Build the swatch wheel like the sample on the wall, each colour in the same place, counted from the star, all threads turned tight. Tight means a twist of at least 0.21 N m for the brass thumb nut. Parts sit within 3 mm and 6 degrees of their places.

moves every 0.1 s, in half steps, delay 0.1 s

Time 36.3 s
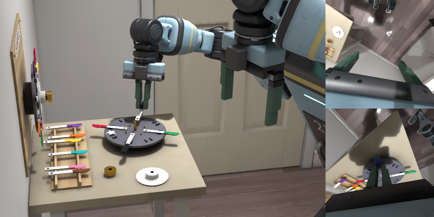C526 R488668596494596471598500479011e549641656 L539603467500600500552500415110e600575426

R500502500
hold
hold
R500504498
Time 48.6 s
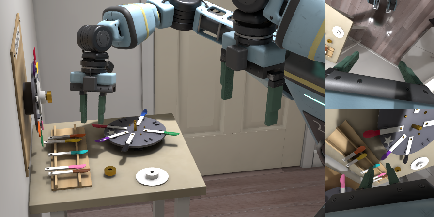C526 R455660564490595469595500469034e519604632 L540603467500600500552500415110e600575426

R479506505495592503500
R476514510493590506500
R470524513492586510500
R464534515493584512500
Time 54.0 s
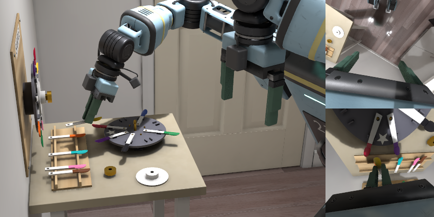C526 R454662576466592480551500414011e528610643 L540603467500600500552500415110e600575426

R540480540507416494497
R539490536505412495497
R535496533505410497497
R534500529506408499497
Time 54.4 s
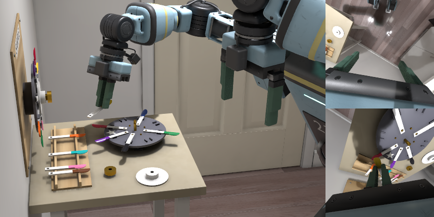C526 R463658583486594468592500460011e532617647 L540603467500600500552500415110e600575426

R532502529508406498497
R532504531508408498497
R530512530506414501497
R525526527504424501497
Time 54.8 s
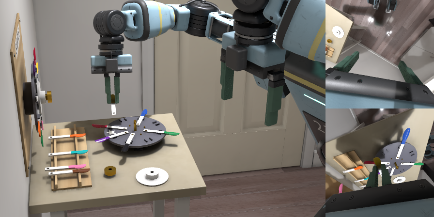C526 R470659590508595470596500526011e531615646 L539603467500600500552500415110e600575426

R517540519502452500497
R508546508500478500497
R500534502500494502497
R500516500500500502497
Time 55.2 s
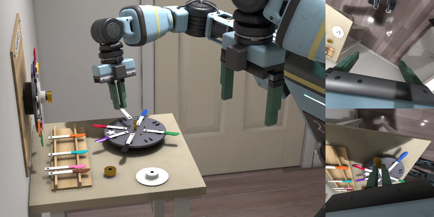C526 R473666593516595475584500554011e530616646 L539603467500600500552500415110e600575426

R500504500500500500497
R500502500500500500497
R500500500500500500497
R500500500500500500497
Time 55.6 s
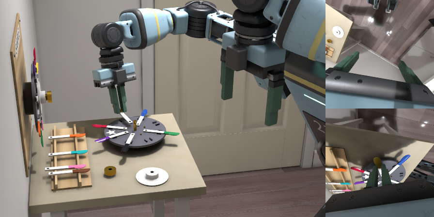C526 R473668593516596475584500554011e530616646 L539603467500600500552500415110e600575426

R500500500500500500497
R500504500500502500497
R500508500500502500497
R500510500500500500497
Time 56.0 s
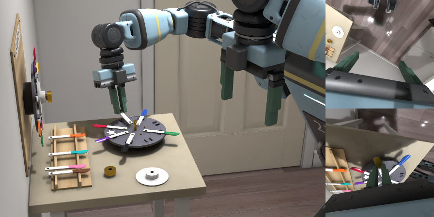C526 R473669593516596475584500554011e530616647 L539603467500600500552500415110e600575426

R500508500500500500497
R500508500500500500497
R500508500500500500497
R499508502500500500497
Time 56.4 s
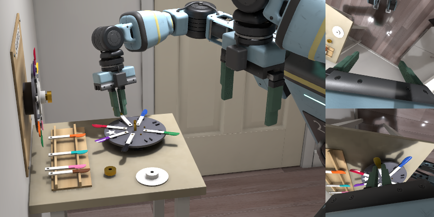C526 R473670593516596475584500554011e530617646 L540603467500600500552500415110e600575426

R499508502
R499510502
R499510502
R499506502500500500500
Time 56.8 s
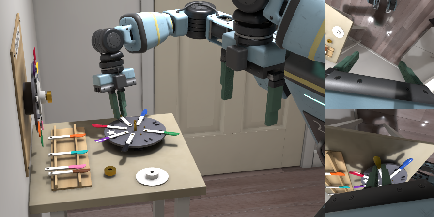C526 R473672594516595475584500554011e530617646 L540603467500600500552500415110e600575426

R498502500500500500523
hold
hold
hold
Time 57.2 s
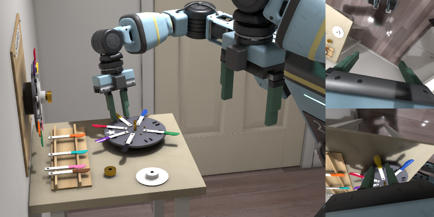C526 R473673594516595475584500554034e530617646 L539603467500600500552500415110e600575426

hold
hold
R500482500
R500460500500502500500
R495444495498514500500
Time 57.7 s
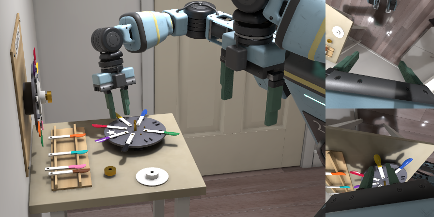C526 R473669594516595475585500553034e530616646 L539603467500600500552500415110e600575426

R489440490498532499500
R479460482498556499500
R470484476496578499500
R466500477496586499500
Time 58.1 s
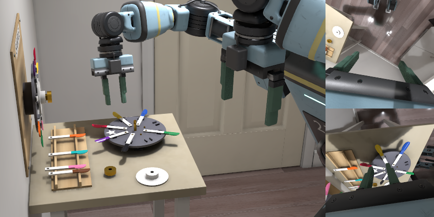C526 R468660590505595469599500517034e531616647 L540603467500600500552500415110e600575426

R466500477496588501500
R466498477494588501500
R466500477494590501500
R464504478495590503500
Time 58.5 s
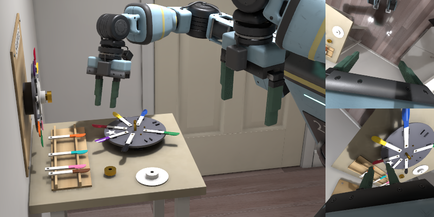C526 R461660585484594469588500453034e532617648 L540603467500600500552500415110e600575426

R463506476495586505500e487486491
R464514470495582505500
R462524464493580506500
R458530461494572510500
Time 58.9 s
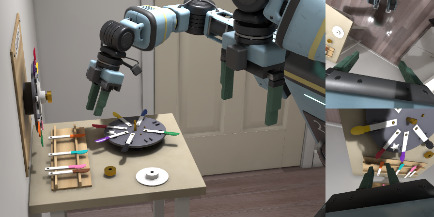C526 R453663579465592483544500410034e527610643 L540603467500600500552500415110e600575426

R456534463496564509500
R457530473497542505500
R459524483499518502500
R474516494499506502500
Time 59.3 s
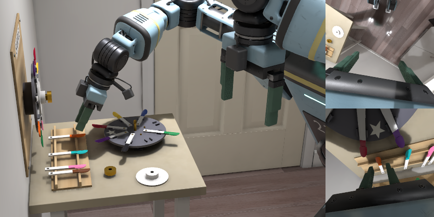C526 R444669574457590494514500401034e520602633 L539603466500600500552500415110e600575426

hold
R500502502
hold
hold
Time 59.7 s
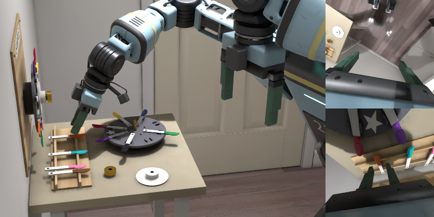C526 R442670574456590494513500401034e518602630 L540603467500600500552500415110e600575426

hold
R496506499500496498483
R489514498500494498500
R487518499
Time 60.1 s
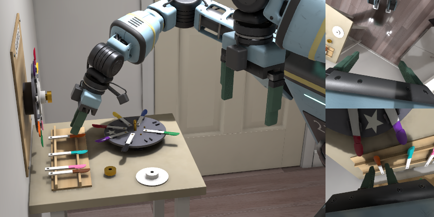C526 R441672573457590493515499401017e517602629 L540603467500600500552500415110e600575426

R489516498500496500500
R494514499
R496510499
R498506500
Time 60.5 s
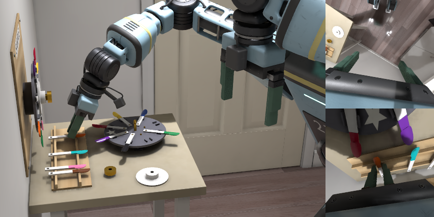C526 R440675573457590492517499401017e516603628 L540603467500600500552500415110e600575426

R500504500500500500491
hold
hold
hold
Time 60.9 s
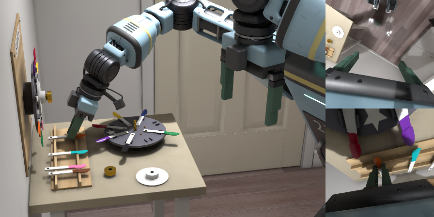C526 R439675573457590492517499401011e516603628 L540603467500600500552500415110e600575426

hold
R500498500500500500497
R502492501500500500497
R511482503500500500497
R526474504500502500497
R550468502500510498497
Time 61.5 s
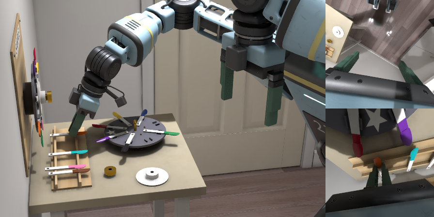C526 R442672574457590492516499401011e518602630 L539603467500600500552500415110e600575426

R569466498501520496497
R580462489501534494497
R579462479501548494497
R580464474500554492497e495468479
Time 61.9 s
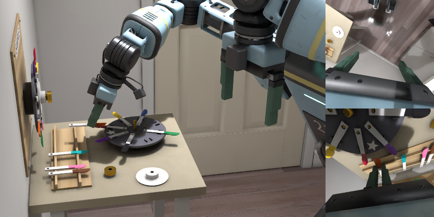C526 R458664572460591502493499400011e521599633 L540603467500600500552500415110e600575426

R582468474500556492497
R582478474498558490497
R582484474496562491497
R582490472496564493497
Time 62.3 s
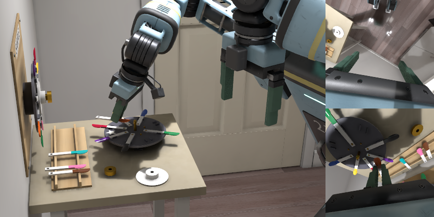C526 R476659566469594516451499413011e520591627 L540603467500600500552500415110e600575426

R582498472496562493497
R576514475496558493497
R565528480497552495497
R540542486497532497500
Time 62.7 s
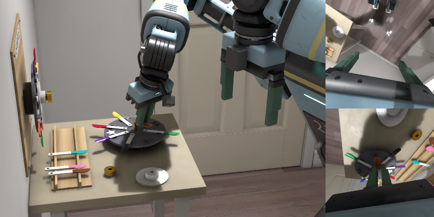C526 R490660561481595524422500438011e518586621 L540603467500600500552500415110e600575426

R517546494498514499500
R504532499
R500514500
R500504500
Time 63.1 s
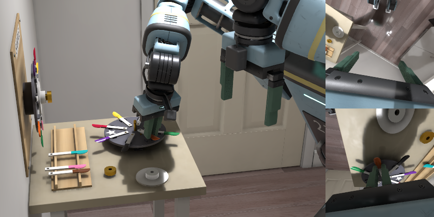C526 R494668560484596525416500446011e516587616 L539603467500600500552500415110e600575426

hold
hold
hold
R500504502e497510505
R500506502
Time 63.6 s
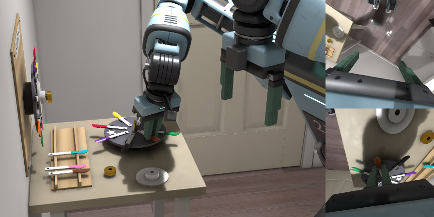C526 R494668560484596525416500446011e516588617 L540603467500600500552500415110e600575426

R500508502
R500508500500500500497
R500510500500500500497
R500508498500500500497
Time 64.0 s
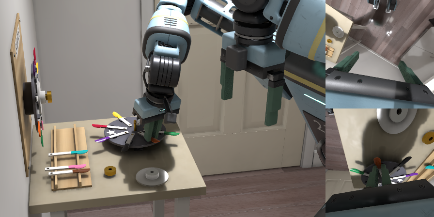C526 R494670561484596525416500446011e515589617 L540603467500600500552500415110e600575426

R501508498
R501510498
R501510498
R501508498
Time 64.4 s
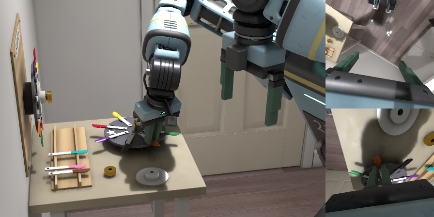C526 R494672560484595525416500446011e514589616 L540603467500600500552500415110e600575426

R502506500
R502502500500500500523
hold
hold
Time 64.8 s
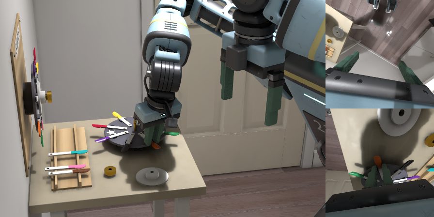C526 R495672560484595525416500446023e514589615 L540603467500600500552500415110e600575426

hold
hold
hold
R500482500
R498462499500498500500
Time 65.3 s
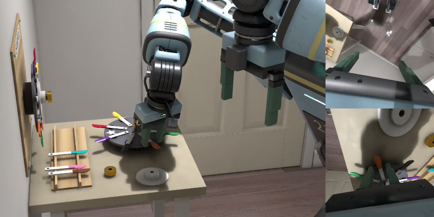C526 R495671560484595525416500446034e515589616 L539603467500600500552500415110e600575426

R488444493500492500500
R474440488502480501500
R451460477505462503500
R432486467505448505500
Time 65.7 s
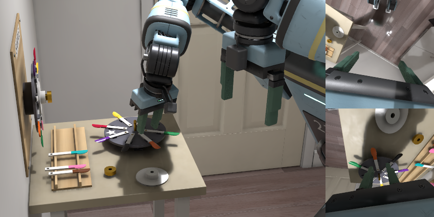C526 R489660557479595524425500434034e516585615 L540603467500600500552500415110e600575426

R423502461503440505500
R422504459504438507500
R424508459504440507500
R426512456502440510500e484520483
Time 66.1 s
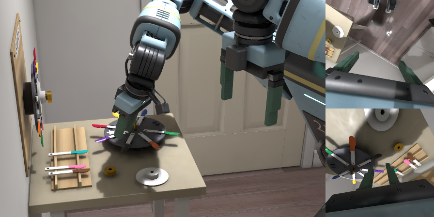C526 R472661549467593515461500408034e513586609 L540603467500600500552500415110e600575426

R428518456500440510500
R430524455500440508500
R432528457500444508500
R432530459498452509500
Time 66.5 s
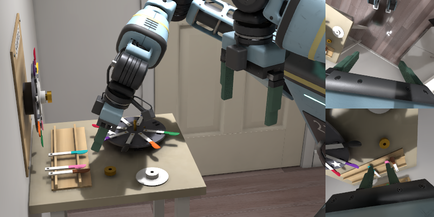C526 R459665540459591501499500400034e511590607 L540603467500600500552500415110e600575426

R442526471498470507500
R455522484499486502500
R476514493
R491508498
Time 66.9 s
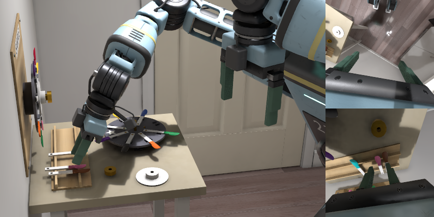C526 R447670535457590492518500402034e507595602 L539603467500600500552500415110e600575426

R500502500
hold
hold
hold
R491504498500500502466
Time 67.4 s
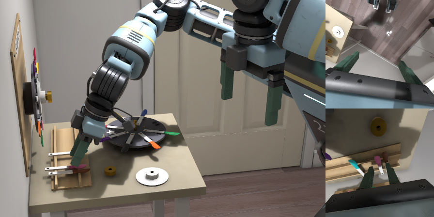C526 R447670535456590492518500402034e507595602 L540603467500600500552500415110e600575426

R481508498
R479514499500502500500
R481514498
R489512498
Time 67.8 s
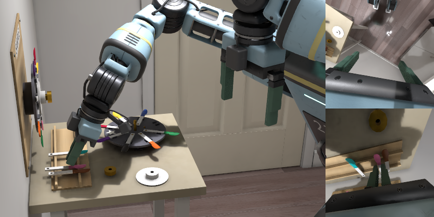C526 R444672535456589492517500401000e506597599 L539603467500600500552500415110e600575426

R496510499500500502500
hold
R500504502
R499504506
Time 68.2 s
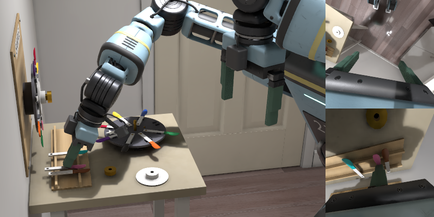C526 R443673534455589492517500401000e505597599 L540603467500600500552500415110e600575426

R498504511
hold
R501502506500500498534
R505492503
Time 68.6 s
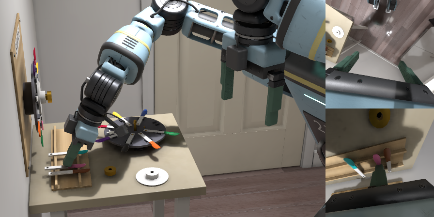C526 R443673535455589492517500401000e506597600 L540603467500600500552500415110e600575426

R509482504
R519480502
R523484503
R517492502
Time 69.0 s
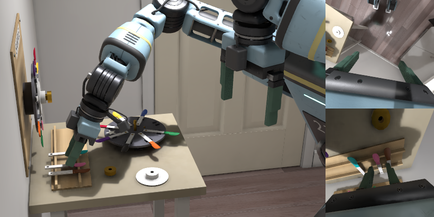C526 R446670536455589492517500401034e507595602 L540603467500600500552500415110e600575426

hold
hold
hold
R494508501500500500483
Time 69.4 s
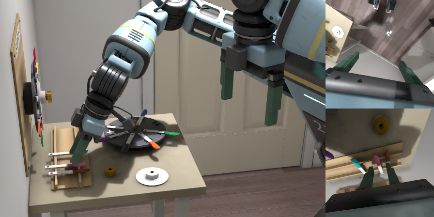C526 R447670536456589492517500401034e507595603 L539603467500600500552500415110e600575426

R488516503
R486518503
R490516502
R494514499
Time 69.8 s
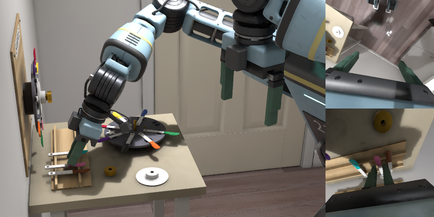C526 R445673537456589492517500401017e506597602 L539603467500600500552500415110e600575426

R496512499
R498508499
R498504500502500500491
hold
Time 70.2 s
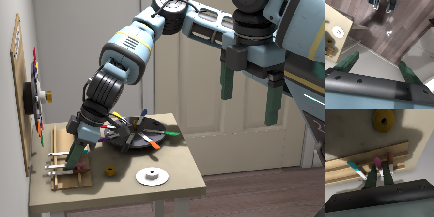C526 R444675537456589492517500401017e506597601 L539603467500600500552500415110e600575426

R500500500500500500500
hold
hold
R500496500500500500497
R502492500500500500497
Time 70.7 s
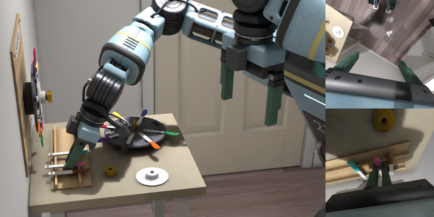C526 R444675537456589493517500401011e506597601 L539603467500600500552500415110e600575426

R515482503500500500497
R532472507500498500497
R553466524500496498497
R570466543501492496497e531490577
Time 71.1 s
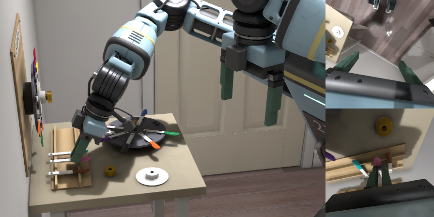C526 R450669539456589492518500402011e509594607 L539603466500600500552500415110e600575426

R579466563501488496497e540504599
R580464577502484493497e551516611
R580466586504482491497e558536614
R580470586504480491497
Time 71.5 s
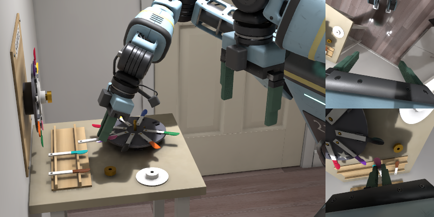C526 R468662554461591488529500404011e519598630 L540603467500600500552500415110e600575426

R580478586504480491497
R583484589504482491497
R586492590504482491497
R583498587506482490497e567652550
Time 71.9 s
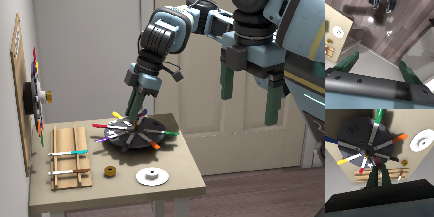C526 R486658572469594484543499410011e534622649 L540603467500600500552500415110e600575426

R580512584506482492497e571642528
R570526576506484492497
R545542551505490495497
R520548522503496497497
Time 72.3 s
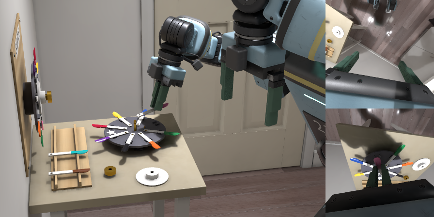C526 R500663586474595484553500415011e548648654 L540603467500600500552500415110e600575426

R506536507501498498497
R500518502
hold
hold
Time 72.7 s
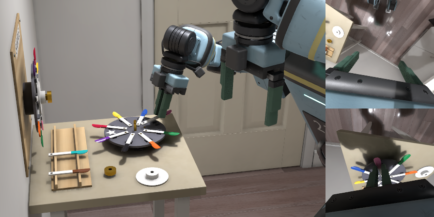C526 R500668587475596484554500416011e551651654 L540603467500600500552500415110e600575426

R500500502500500500497
R500500502500500500497
R500500500500500500497
R500504500500500500497
R502508500500498500497
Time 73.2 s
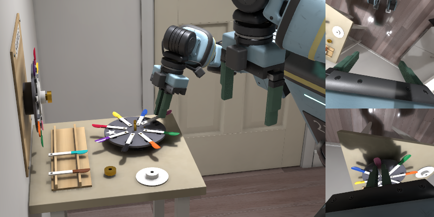C526 R500668587475596484554500416011e551651654 L539603467500600500552500415110e600575426

R502510500500498500497
R500510500500500500497
R500510500500500498497
R502508501
